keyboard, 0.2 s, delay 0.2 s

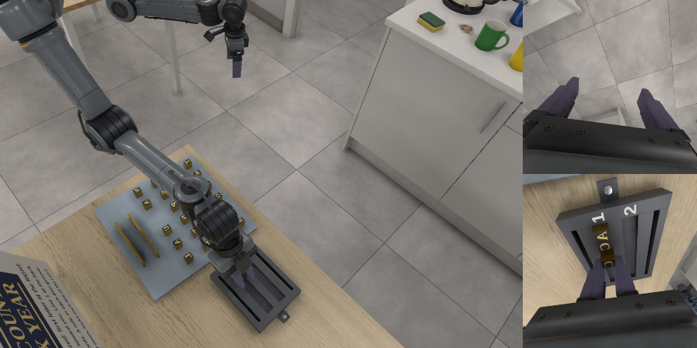R 23 873 337, 30 94 -19, 72 -9 69, 19. L -34 858 1102, 0 100 0, -23 0 97, 94. Base. Camera 932, 6 80 59, 100 -7 0

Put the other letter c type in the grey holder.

R> a1 f4 x8
